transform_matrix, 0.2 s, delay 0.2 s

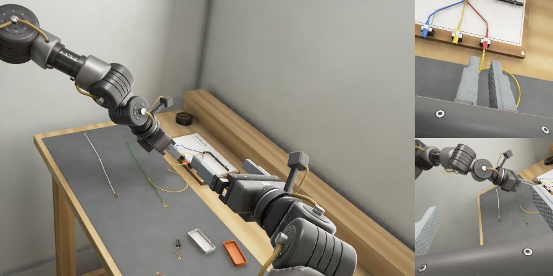R 603 -233 294, 17 98 -7, 95 -18 -27, 110. L 769 99 75, 68 -10 -73, -14 -99 0, 13. Camera 100 -673 738, 61 60 -51, 75 -65 14
right matrix: 0.280 0.945 0.169 0.603 0.020 -0.181 0.983 -0.233 0.960 -0.272 -0.070 0.294; gripper: 0.110
left matrix: 0.724 -0.140 0.675 0.769 -0.103 -0.990 -0.095 0.099 0.682 0.000 -0.731 0.075; gripper: 0.013

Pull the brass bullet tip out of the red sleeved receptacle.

right matrix: 0.279 0.945 0.169 0.602 0.020 -0.181 0.983 -0.232 0.960 -0.271 -0.070 0.294
left matrix: 0.724 -0.139 0.675 0.778 -0.101 -0.990 -0.096 0.099 0.682 0.001 -0.731 0.070
